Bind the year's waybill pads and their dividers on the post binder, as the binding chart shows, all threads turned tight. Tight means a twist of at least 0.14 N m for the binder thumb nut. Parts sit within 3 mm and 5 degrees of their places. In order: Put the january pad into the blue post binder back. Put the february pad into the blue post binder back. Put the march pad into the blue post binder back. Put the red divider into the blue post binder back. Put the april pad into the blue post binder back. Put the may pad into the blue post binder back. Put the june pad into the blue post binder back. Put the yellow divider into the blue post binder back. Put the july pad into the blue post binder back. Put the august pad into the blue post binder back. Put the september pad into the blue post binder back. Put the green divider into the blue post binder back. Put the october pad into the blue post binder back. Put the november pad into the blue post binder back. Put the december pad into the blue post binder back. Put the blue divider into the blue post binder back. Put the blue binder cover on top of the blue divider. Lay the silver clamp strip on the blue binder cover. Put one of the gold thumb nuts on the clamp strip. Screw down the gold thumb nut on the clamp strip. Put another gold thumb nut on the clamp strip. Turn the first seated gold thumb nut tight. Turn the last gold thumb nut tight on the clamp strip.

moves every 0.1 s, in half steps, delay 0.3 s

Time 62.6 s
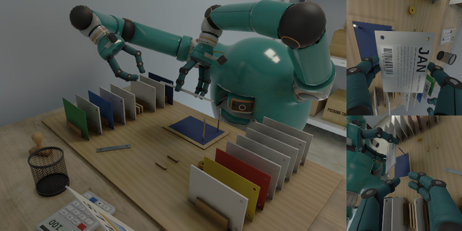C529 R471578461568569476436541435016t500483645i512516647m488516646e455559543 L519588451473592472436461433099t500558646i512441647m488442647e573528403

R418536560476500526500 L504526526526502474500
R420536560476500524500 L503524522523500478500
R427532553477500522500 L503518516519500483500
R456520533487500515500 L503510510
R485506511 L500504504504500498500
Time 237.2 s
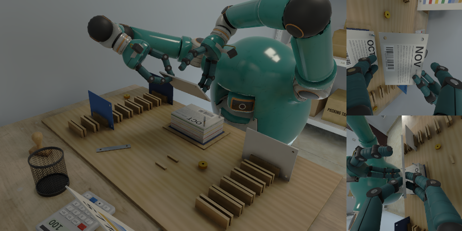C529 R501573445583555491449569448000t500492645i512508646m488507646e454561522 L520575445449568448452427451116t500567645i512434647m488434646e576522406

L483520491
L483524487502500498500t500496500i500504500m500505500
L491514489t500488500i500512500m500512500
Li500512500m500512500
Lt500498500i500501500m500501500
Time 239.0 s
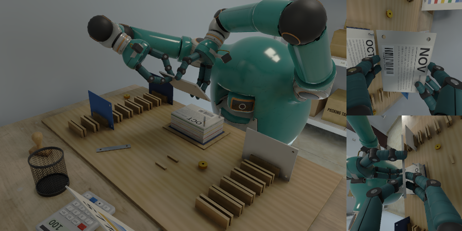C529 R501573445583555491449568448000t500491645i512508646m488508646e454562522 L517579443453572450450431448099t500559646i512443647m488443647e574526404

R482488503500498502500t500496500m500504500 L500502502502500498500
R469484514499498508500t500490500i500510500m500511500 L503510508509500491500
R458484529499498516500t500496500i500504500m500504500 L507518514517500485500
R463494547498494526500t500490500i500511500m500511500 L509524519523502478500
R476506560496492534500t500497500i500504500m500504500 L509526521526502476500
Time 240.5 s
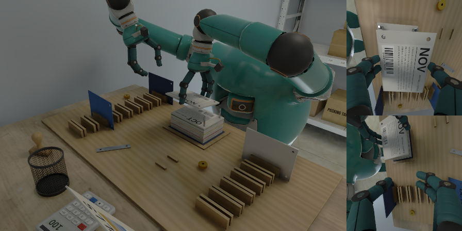C529 R485576474540592493427527438064t500459646i512540647m488539647e456554546 L524596456495600496430494429099t500559646i512443647m488443647e567544396

Rt500494499
L500500500
hold
hold
hold
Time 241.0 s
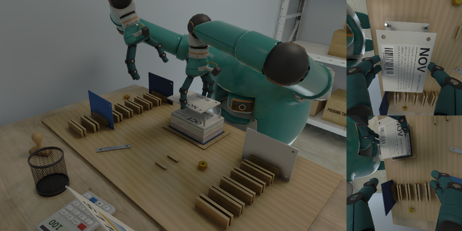C529 R485576474539592494427527437115t500434646i512565647m488565647e456554545 L525597458501600502429502429099t500559646i512443647m488443647e566546395

hold
L513504485498500500500
L524508472
L519508479
L508508493e508498495
L500508500
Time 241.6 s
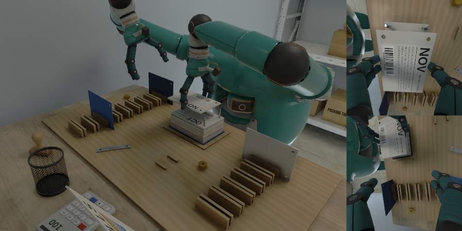C529 R485576474539592494427527437116t500433645i512565647m488566647e456554545 L527598456501600501429501429099t500559646i512443647m488443647e569547393

L498508500
L500506500
hold
L500502500
hold
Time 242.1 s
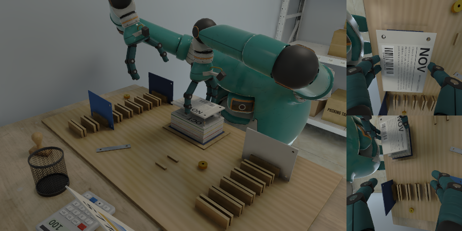C529 R485576474539592494427527437116t500433645i512565647m488566647e456554545 L528600454501600501429501429099t500559646i512443647m488443647e570547392

hold
L502502500
hold
hold
L498500500
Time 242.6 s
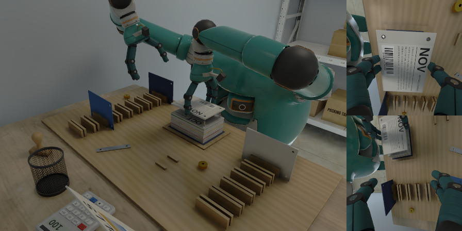C529 R485576474539592494427527437116t500433645i512565647m488566647e456554545 L528601454501600501429501429099t500559646i512443647m488443647e570547392

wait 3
L500518500
L500536500t500484501i500512501m500513501
L500534500t500495501i500504501m500504501
L500522500t500501500i500499500m500499500
L500510500t500502500i500498500m500498500
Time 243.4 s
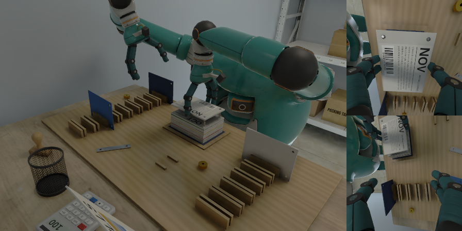C529 R485576474539592494427527437116t500433645i512565647m488566647e456554545 L528604454501600501429501429099t500559646i512443647m488443647e569549391

Lt500503500i500497500m500497500
Lt500504500i500496500m500496500
Lt500506500i500494500m500494500
Lt500504500
hold
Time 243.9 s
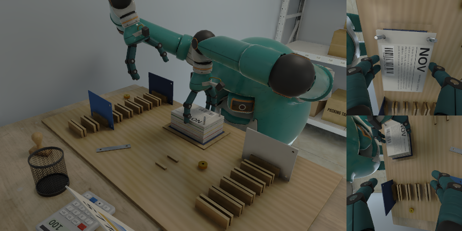C529 R485576474539592494427527437116t500433645i512565647m488566647e456554545 L528608454501600501429501429106t500562646i512440647m488440647e569551391

L500496500
L500484500
L500468500t500498500i500501500m500501500
L502448500
L508432493t500495500i500504500m500504500
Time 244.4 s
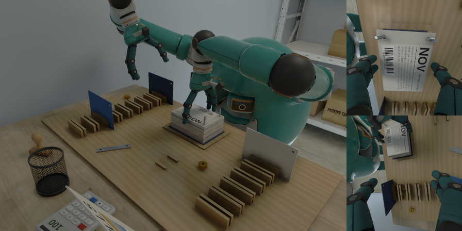C529 R485576474539592494427527437116t500433645i512565647m488566647e456554545 L528607454501600501429501429116t500567646i512434647m488434647e569550391

L526428470504500506500i500504500m500504500
L548438447511500509500t500492500i500509500m500509500
L567466427513500513500t500491500i500511500m500511500
L575492419515500515500t500492500i500511500m500511500
L577504419515500515500t500494500i500511500m500511500
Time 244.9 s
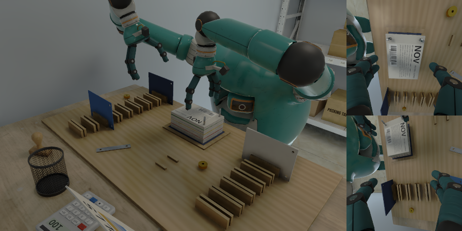C529 R485576475539592493427527437116t500433645i512565647m488566647e456554545 L532591450498600503429501429107t500562646i512438647m488438647e580544386

L577506419515500513500t500495500i500511500m500512500e670536466
Re502496502 L579504416513500513500t500494500i500511500m500512500
L579504416513500515500t500493500i500512500m500512500
L579504416515500515500t500492500i500512500m500512500
L579504416515500515500t500491500i500512500m500512500
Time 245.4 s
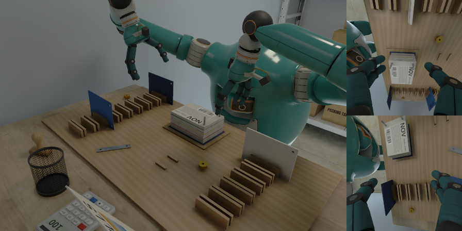C529 R485576474539592494427527437116t500433645i512566647m488566647e456554546 L552589428484597518429501429079t500552646i512455647m488455647e624554375

L577504417515500515500t500491500i500512500m500512500
L575504421513500513500t500489500i500512500m500512500
L562504434511500511500t500488500i500513500m500513500
L545504451507500510500t500488500i500506500m500506500
L522502474t500487500i500506500m500505500
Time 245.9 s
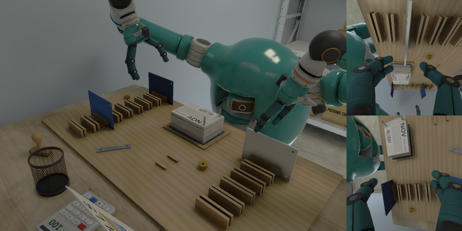C529 R485576474539592493427527437116t500433645i512566647m488566647e457554546 L572590405469590531430501429050t500540646i512472647m488473647e666554394

L508500493500500500500t500487500
L500500500t500497499i500505499m500505499
Lt500492496i500509497m500509497
Lt500496499i500503499m500503499
Lt500491498i500505499m500504499
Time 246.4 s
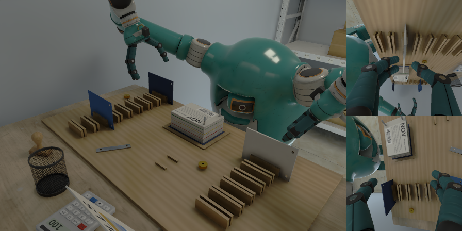C529 R485576474539592494427527437116t500433645i512566647m488566647e457554546 L580591397464586535430500429021t500521646i512482647m488482647e671553400

Lt500488497i500506498m500506498
Lt500502501i500498501m500497501
Li500494502m500494502
Lm500493502
R502500498500500502500 L500506500
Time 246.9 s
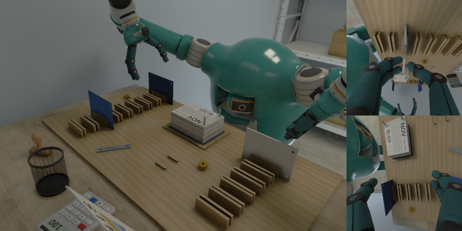C529 R485576474539592494427527437116t500433645i512566647m488566647e457554546 L580591397464587535430500429002t500510642i512491645m488490644e671553400

R511500491497500508500 L498524500t500501501i500498500
R525500480491500517500 L498542502
R540498469486500525500 L498548502e502506500
R550498463484502531500 L500544500t500496500i500505500m500505500
R551498460484502533500 L500530500t500495500
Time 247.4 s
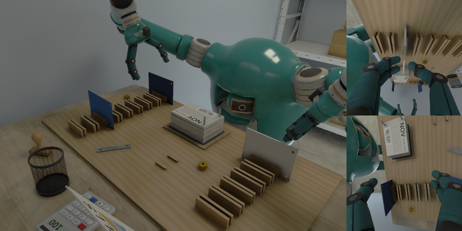C529 R487576473535593492426522437116t500433645i512566647m488566647e457553544 L580594397464587535430500429017t500518645i512484647m488484647e672552400

R551498460482500531500 L500516500t500495500i500505500m500505500
R551498460482500531500 Lt500495500i500505500m500505500
R551498458482500533500 Lt500495500i500505500m500505500
R551498458482500533500e524458440 Lt500495500i500505500m500505500
R551500458482502533500e532454436 Lt500499500i500506500m500505500
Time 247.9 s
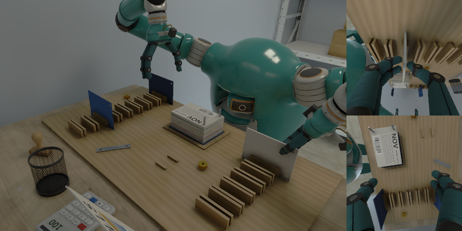C529 R499576462507597477424490436116t500433645i512566647m488566647e459546532 L580603397464586535430500429007t500513645i512488647m488488647e672553400

R551500460482502533500 Lt500494497i500505498m500505498
R551500460482500531500 Lt500484492i500512494m500511494
R551500458482500531500 Lt500475485i500517490m500517490
R549500459482500533500 L500494500t500475485i500518490
R551500460482500533500 L498470502i500519490m500518491
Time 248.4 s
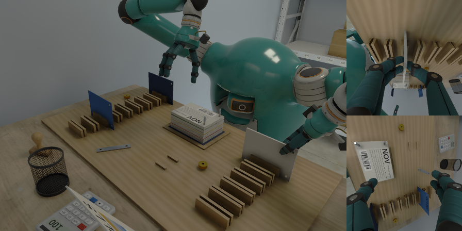C529 R513575450476589462432456441116t500433645i512566647m488566647e468534513 L580603397464587535430500429001t500511646i512492647m488492647e672553400

R548500463484500531500 L491444509
R532500474488500523500 L475424522t500476487
R517500485493500513500 L462412535
R506500496 L453408543502500500500
L449416540504500498500
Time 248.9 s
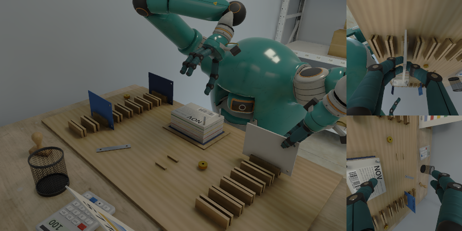C529 R526575439451571450449430450116t500433645i512566647m488566647e486525494 L578594399464587535430500429000t500509645i512493646m488493646e670553398

R500500500 L441438522513500489500
L434464502523500480500e381510430
L433490489526500476500
L439506482526500474500
L442514478528500474500
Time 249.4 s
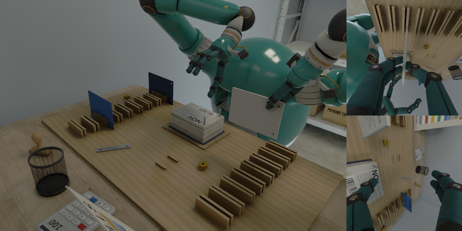C529 R527575438449568448452427452116t500433645i512566647m488566647e487524493 L565573407470586541430509429000t500508645i512493646m488492646e646556380

L441514482528500474500
L435512494526500474500
L429506513526500474500
L424498539524500476500
L426494559523500478500
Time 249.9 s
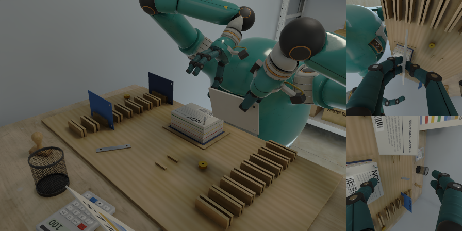C529 R527575438449569448451427452116t500433645i512566647m488566647e487524493 L548575403491578562437544436000t500508645i512493646m488492646e618561372

L438490562517498485500
L455490551511498491500
L478494528
L495500508
L502500500500500500500
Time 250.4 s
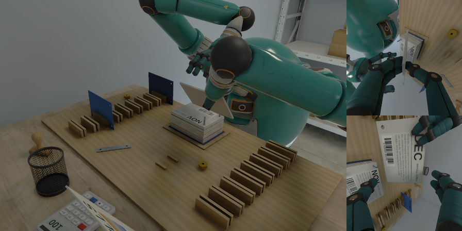C529 R527575438449569448451427452116t500433645i512566647m488566647e487524493 L530573416506564576448567447000t500508645i512493646m488492646e596563374

hold
hold
hold
L500500500
hold
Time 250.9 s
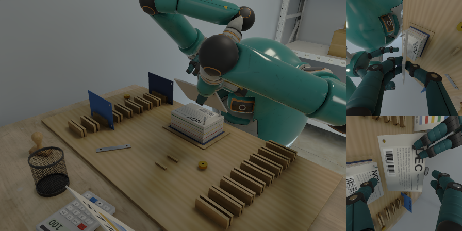C529 R527575438449569448451427452116t500433645i512566647m488566647e487524493 L528573418506563577449568448000t500508645i512493646m488492646e595563374

hold
R497514488490498505500
R494526476483498509500
R490528475486500507500e505508486
R487522479t500506500i500496500m500496500
R489512489t500513500i500488500m500488500 Lt500477487m500519490
Ri500488500m500488500
Rt500504501i500498501m500498501
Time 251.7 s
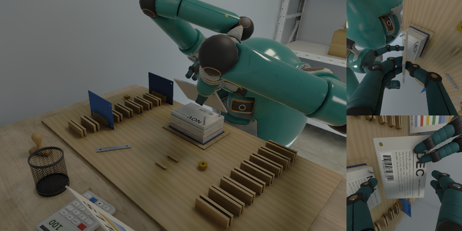C529 R525579433446561442455421458116t500433645i512566647m488566647e488527490 L528573418506563577449568448000t500508645i512493646m488492646e595563374

Rt500510503i500495502m500495502
Rt500519502i500488502m500488502
Rt500520502i500486502m500486502
Rt500521500i500484501m500483501
Rt500521500i500483501
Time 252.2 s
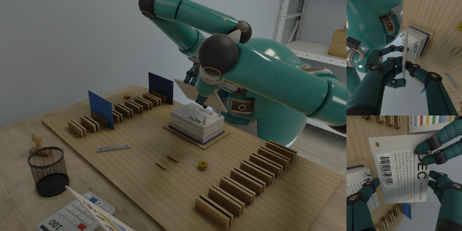C529 R524580432446561442455421458101t500441646i512559647m488559647e487527490 L528573418506563577448568448000t500508645i512493646m488492646e595563374

hold
Ri500484501
Lt500482491i500514493m500515493
Lt500494497i500505498m500505498
L500500498t500501500i500499500m500499500
L500498498t500502500i500498500m500498500
L500498498t500503500i500497500m500497500
L499492492t500504500i500496500m500496500
R500502502502500500500 L501486484498500500500t500504500i500496500
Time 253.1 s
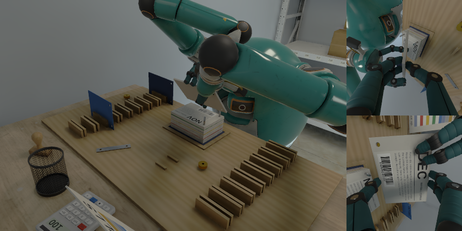C529 R524580432446561442455421458099t500442646i512558647m488558647e487527490 L528573418506563577449568448003t500510645i512491647m488490647e595563374

R499506512508500493500 L508480473492500503500t500511500i500489500m500489500
R496512522515500485500 L520480467484502503500t500503500i500496500m500496500
R494518530523500478500 L534492476476504506500t500510500i500490500m500490500
R492520537526500476500 L547508491466506508500t500503500i500496500m500496500e550476497
R493522539528500474500 L554516498462506509500t500511500i500489500m500489500e560472498
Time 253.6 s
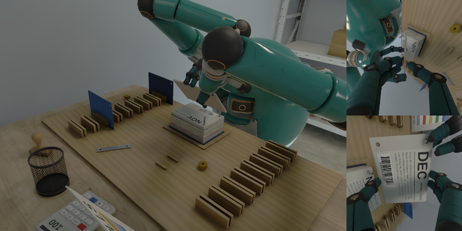C529 R524582435450568446451426453099t500442646i512558647m488558647e484528492 L530569412506568573447564445020t500519645i512482647m488482647e595560375

R493524539528500474500 L556516500462506509500t500503500i500497500m500497500e556480498
R493524539528500474500 L554518498462506509500t500510500i500490500m500490500e554484500
R492524537528500474500 L550518499464506508500t500503500i500497500m500497500
R492524537528500474500 L544514499470506506500t500511500i500489500m500489500
R493526539528500474500 L534508500476504506500t500516500i500483500m500483500
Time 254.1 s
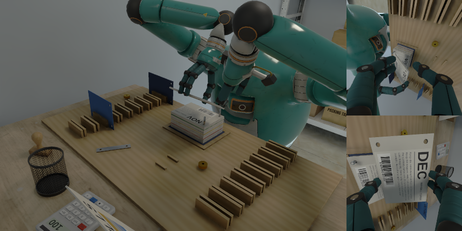C529 R522589446469589467436454438099t500442646i512558647m488558647e474535499 L544573410502589546439538430037t500528645i512474647m488474647e610554374

R491526539528500474500 L518504501t500523500i500476500m500476500
R490524537528500474500 L506502500496500500500t500528500i500473500m500473500
R494520528523500478500 Lt500522500i500478499m500477499
R497512518515500487500 Li500486499m500486499
R499506510508500493500 Lt500506499
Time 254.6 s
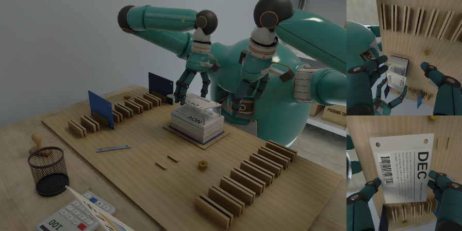C529 R521596457493599492429489430099t500442646i512558647m488558647e465545505 L552576410499595530436522426088t500553646i512448648m488448648e618552375

hold
hold
hold
hold
hold
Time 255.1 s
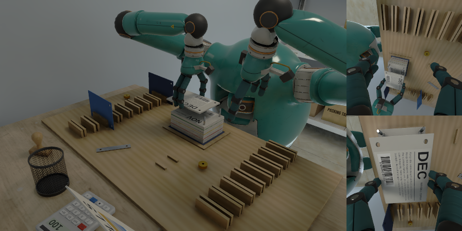C529 R521598460500600499429499430099t500442646i512558647m488558647e463547507 L552576410499595530436522426115t500567645i512435647m488435647e618552375

hold
R517502485
R530504472502500502500e523488458
R523506478
R508506493 L500500500
R498508500
R498508500
